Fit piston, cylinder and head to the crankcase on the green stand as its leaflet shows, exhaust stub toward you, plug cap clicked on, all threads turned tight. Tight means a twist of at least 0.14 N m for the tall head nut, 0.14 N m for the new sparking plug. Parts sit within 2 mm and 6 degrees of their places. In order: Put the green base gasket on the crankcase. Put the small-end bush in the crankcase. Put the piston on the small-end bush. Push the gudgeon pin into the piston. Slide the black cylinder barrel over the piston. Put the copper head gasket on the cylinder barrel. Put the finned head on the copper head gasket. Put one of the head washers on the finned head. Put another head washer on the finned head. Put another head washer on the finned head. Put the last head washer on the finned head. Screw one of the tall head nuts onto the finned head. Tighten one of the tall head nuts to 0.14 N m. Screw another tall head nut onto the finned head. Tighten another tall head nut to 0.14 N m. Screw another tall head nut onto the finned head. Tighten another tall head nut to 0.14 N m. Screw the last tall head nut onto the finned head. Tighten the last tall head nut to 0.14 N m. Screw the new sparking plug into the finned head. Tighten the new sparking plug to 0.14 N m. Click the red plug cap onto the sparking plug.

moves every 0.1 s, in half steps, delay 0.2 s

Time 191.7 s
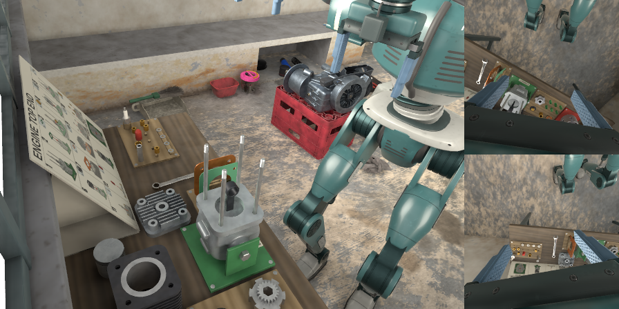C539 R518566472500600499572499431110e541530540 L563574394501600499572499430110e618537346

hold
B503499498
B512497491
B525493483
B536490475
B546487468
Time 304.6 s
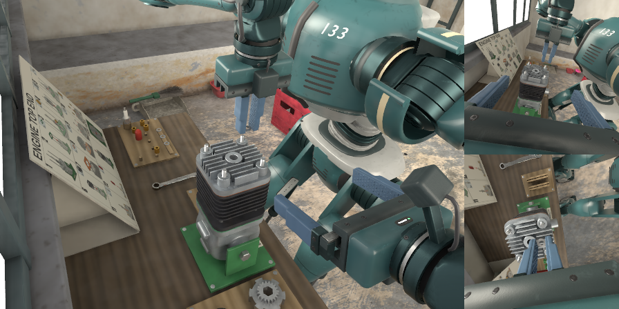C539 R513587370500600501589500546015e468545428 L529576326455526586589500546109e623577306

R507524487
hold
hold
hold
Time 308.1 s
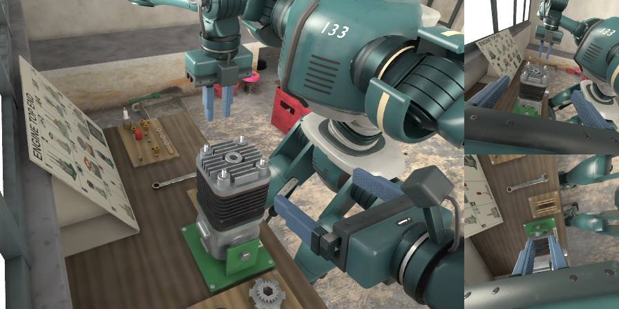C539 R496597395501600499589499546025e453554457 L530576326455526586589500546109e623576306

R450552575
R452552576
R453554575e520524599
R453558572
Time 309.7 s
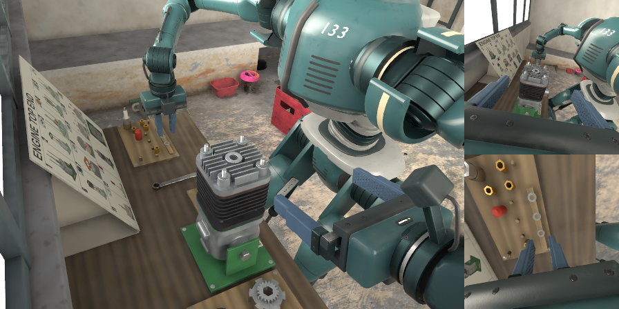C539 R460650449500600500589500546025e470576522 L530576326455526586589500546109e623576306

hold
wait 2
R500498497
hold
hold
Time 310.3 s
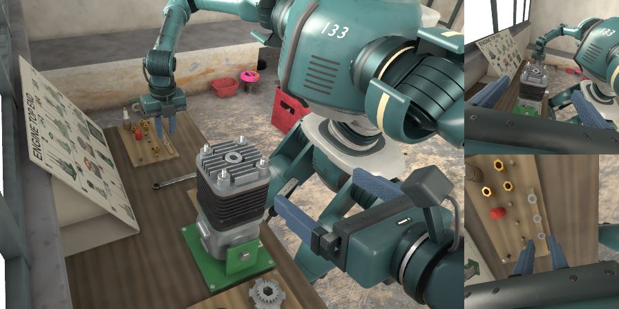C539 R460651450500600500589500546025e470576522 L530576326455526586589500546109e623576306

hold
R500518500500500500497
R500534500500500500497
R500536500e493504490
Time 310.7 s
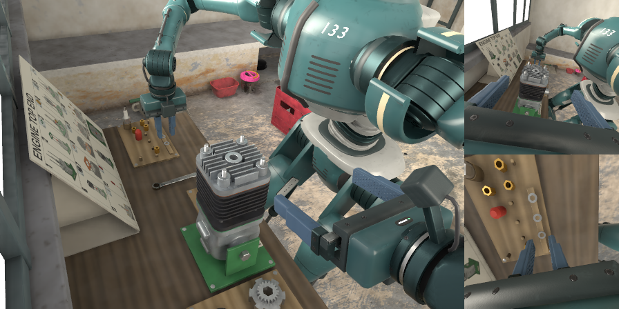C539 R460651449500600500589500546025e470576522 L530576326455526586589500546109e623576306

R501530501e494504492
R500518500500500500500
hold
hold
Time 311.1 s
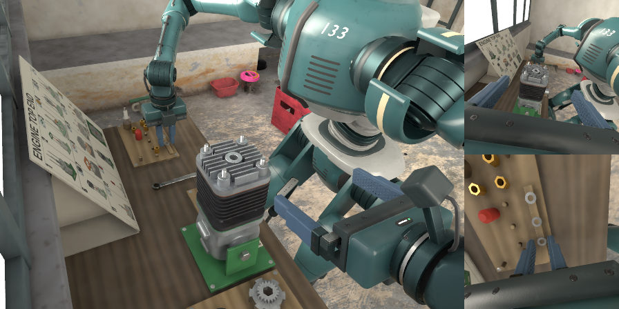C539 R460659449500600500589500546022e469578520 L530576326455526586589500546109e623577306

R500500500500500500489
hold
hold
hold
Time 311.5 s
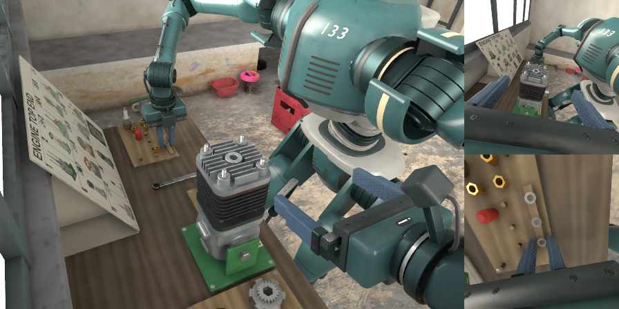C539 R460659449500600500589500546016e469578520 L530576326455526586589500546109e623577306

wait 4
R501500501
hold
hold
hold
R500480497
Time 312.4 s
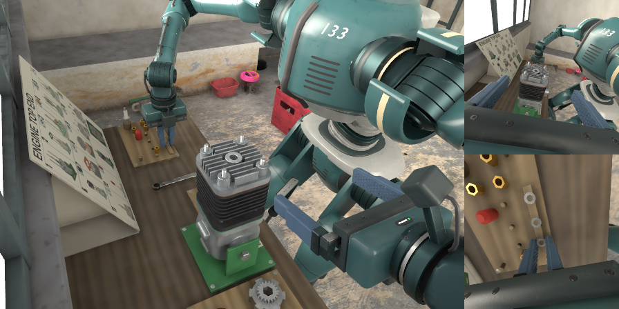C539 R460659449500600500589500546015e469578520 L530576326455526586589500546109e623577306

R501456493
R507434479
R516422465
R523418449
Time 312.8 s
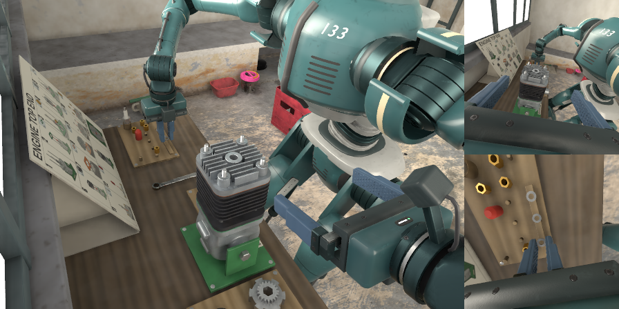C539 R461652448500600500589500546015e469577520 L530576326455526586589500546109e623577306

R526422441
R527428434
R530430431e459478428
R531434427
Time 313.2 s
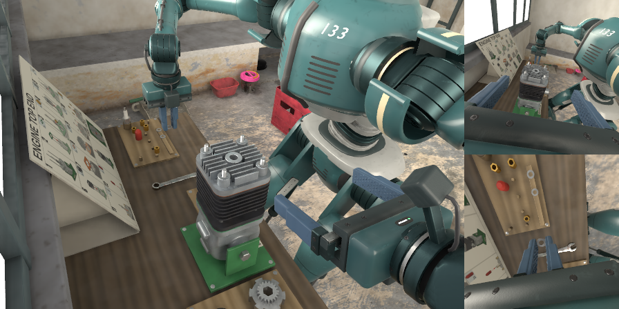C539 R466634437500600500589500546015e464574514 L530576326455526586589500546109e623577306

R533436425
R534438424
R533440422
R533442422
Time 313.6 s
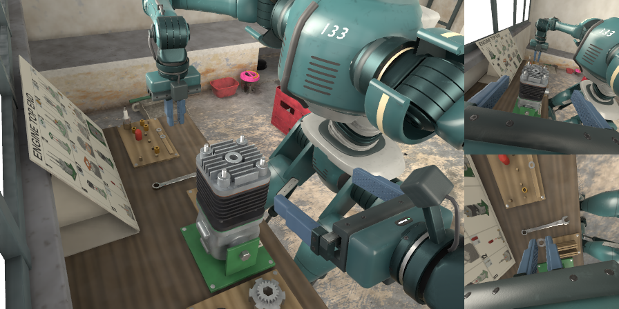C539 R473619420500600500589500546015e455569496 L529576326455526586589500546109e623577306

R534444421
R536446419
R537448418e509460404
R537450418
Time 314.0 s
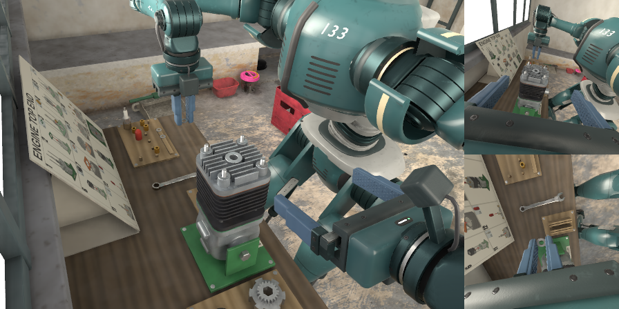C539 R481606403501600501589499546015e451563474 L529576326455526586589500546109e623577306

R537452418
R537454415
R538458414
R540462412
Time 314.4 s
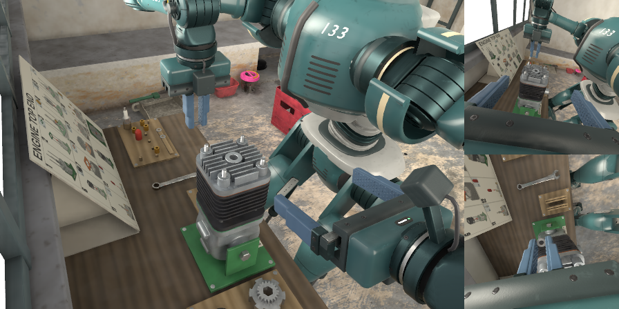C539 R489595384501600501589499546015e454555453 L529576326455526586589500546109e623577306

R540468410497500500500
R538480411
R537496418e554486429
R526518441
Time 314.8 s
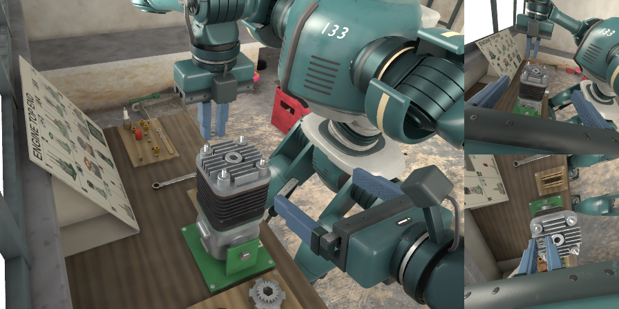C539 R498587364501600501589499546015e464549433 L529576326455526586589500546109e623577306

R514530466
R504524487
hold
hold
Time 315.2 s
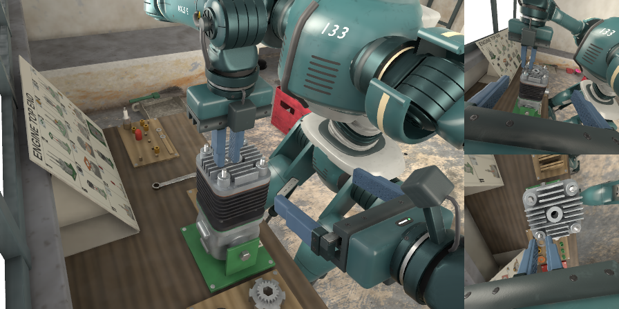C539 R503591353501600500589499546015e472549421 L529576326455526586589500546109e623576306

hold
R499512499500500503500
R497526497
R499528499
R500524500499500501500
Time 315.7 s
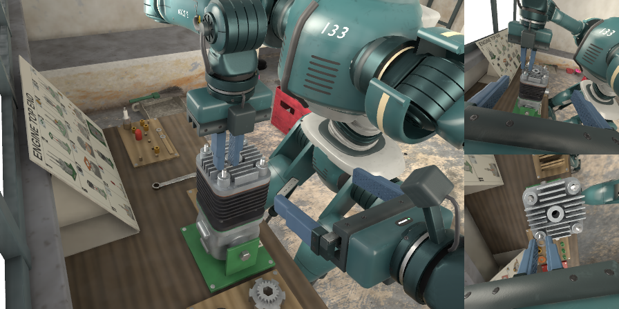C539 R503593353500600500589500546015e472550421 L530576326455526586589500546109e623576306

R500514500
hold
hold
R500500500500500500510
